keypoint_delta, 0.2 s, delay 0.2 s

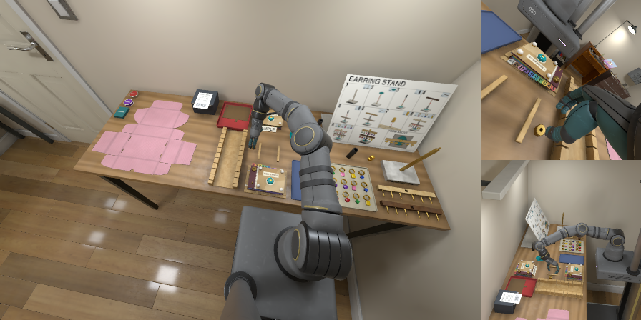R 67 646 470, 0 100 0, -39 0 -92, 36, tips 12 15 104, 18 64 105, 4 64 105. Base. Head 9 60. Camera 709, 0 86 50, 100 0 0

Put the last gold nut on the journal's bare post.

R500529509503500505497501497t500500500i500500500m500500500 B500500500
